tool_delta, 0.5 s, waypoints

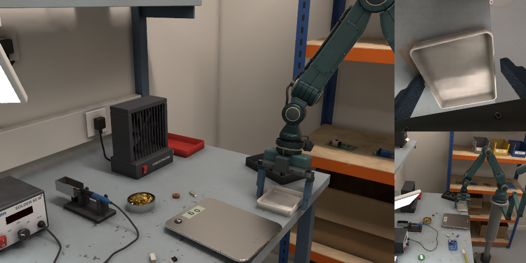R 215 474 888, -10 98 -14, 82 0 -57, 110. Camera 491, 0 32 95, 100 0 0

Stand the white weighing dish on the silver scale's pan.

R500500500500500500476
